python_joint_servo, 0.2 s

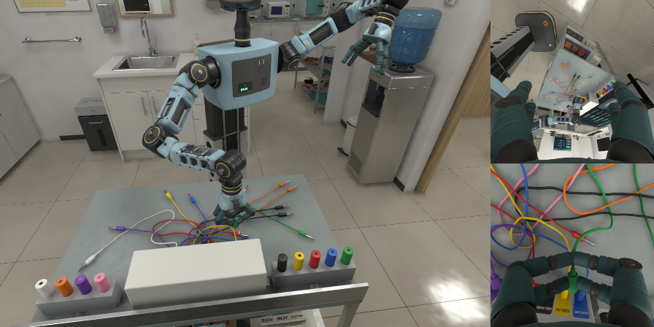R joints 27 50 -26 95 54 -97 -52, 481 -356 83, 4 -2 -100, 31 95 0, 0, tips 19 -4 107, 19 6 108, -19 11 107, -19 -10 107. L joints 147 51 -124 87 -37 94 31, 452 227 466, -1 -41 -91, 100 -3 0, 112, tips 19 66 131, 19 -66 131, -19 -66 131, -19 66 131. Torso joints 786. Base. Camera 991 -684 734, -66 49 -57, 60 80 -1
right.servo_j([0.480, 0.872, -0.458, 1.657, 0.939, -1.701, -0.899])
right.gripper.move(0.000)
right.move_thumb(0.019, -0.004, 0.107)
right.move_index(0.019, 0.006, 0.108)
right.move_middle(-0.019, 0.011, 0.107)
right.move_ring(-0.019, -0.010, 0.107)
left.servo_j([2.563, 0.897, -2.168, 1.510, -0.647, 1.632, 0.537])
left.gripper.move(0.112)
left.move_thumb(0.019, 0.066, 0.131)
left.move_index(0.019, -0.066, 0.131)
left.move_middle(-0.019, -0.066, 0.131)
left.move_ring(-0.019, 0.066, 0.131)
torso.move(0.786)
base.move(0.000, 0.000, 0.000)

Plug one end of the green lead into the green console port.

right.servo_j([0.244, 1.061, -0.293, 1.703, 1.042, -1.585, -0.861])
right.move_thumb(0.019, 0.011, 0.093)
right.move_index(0.019, -0.016, 0.082)
right.move_middle(-0.019, -0.011, 0.085)
right.move_ring(-0.019, 0.011, 0.085)
left.servo_j([2.563, 0.897, -2.169, 1.509, -0.648, 1.632, 0.537])
